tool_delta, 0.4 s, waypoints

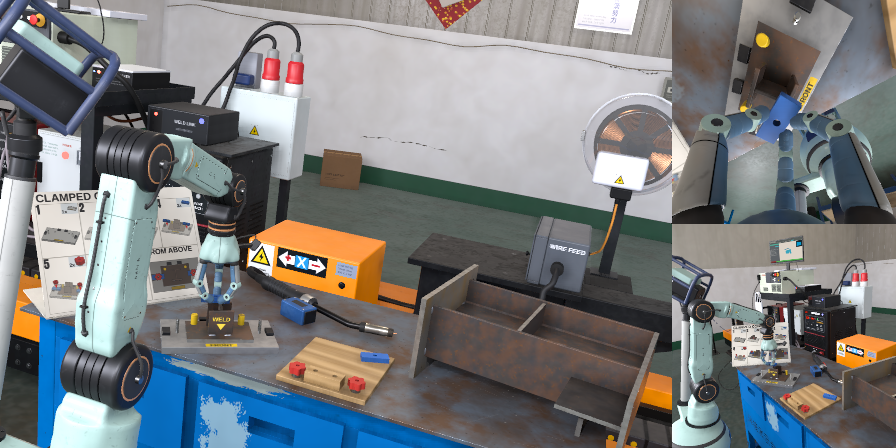R -194 606 1497, 1 100 0, 11 0 -99, 23, tips 0 -27 147, 11 10 144, -13 10 144. Base. Camera 1624, 3 26 96, 99 -13 0

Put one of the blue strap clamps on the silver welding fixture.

R422495525500499483485t500511496i497493497m503495498 B500500500
